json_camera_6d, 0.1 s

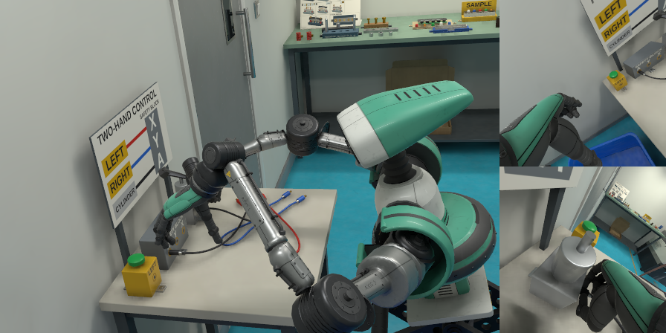R -144 139 1734, 0 89 46, 24 -44 86, 1, tips 15 35 105, 18 58 108, 7 45 63, -11 43 56, -22 42 51. L -122 145 1140, 11 89 44, 96 1 -26, 91, tips 15 12 123, 19 -106 124, 4 -83 123, -13 -91 122, -28 -98 105. Base. Camera 892, -12 -89 -43
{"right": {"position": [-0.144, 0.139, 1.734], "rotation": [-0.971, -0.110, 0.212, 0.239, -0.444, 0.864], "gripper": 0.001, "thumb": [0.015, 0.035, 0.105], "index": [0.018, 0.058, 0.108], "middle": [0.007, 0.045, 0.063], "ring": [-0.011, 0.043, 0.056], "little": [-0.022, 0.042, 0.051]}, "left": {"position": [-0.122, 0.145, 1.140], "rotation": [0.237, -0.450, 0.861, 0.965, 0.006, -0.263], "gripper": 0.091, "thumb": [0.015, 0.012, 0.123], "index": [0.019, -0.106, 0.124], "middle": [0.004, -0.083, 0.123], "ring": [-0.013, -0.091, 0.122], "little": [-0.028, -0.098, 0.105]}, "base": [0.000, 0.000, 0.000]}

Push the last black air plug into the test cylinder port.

{"right": {"position": [-0.150, 0.138, 1.736], "rotation": [-0.972, -0.108, 0.208, 0.235, -0.443, 0.865], "gripper": 0.000, "thumb": [0.021, 0.059, 0.089], "index": [0.024, 0.032, 0.087], "middle": [0.007, 0.045, 0.063], "ring": [-0.011, 0.044, 0.056], "little": [-0.022, 0.042, 0.051]}, "left": {"position": [-0.125, 0.147, 1.142], "rotation": [0.237, -0.450, 0.861, 0.965, 0.004, -0.264], "gripper": 0.071, "thumb": [0.015, 0.012, 0.123], "index": [0.016, -0.106, 0.124], "middle": [0.006, -0.044, 0.077], "ring": [-0.011, -0.040, 0.073], "little": [-0.021, -0.037, 0.076]}, "base": [0.000, 0.000, 0.000]}
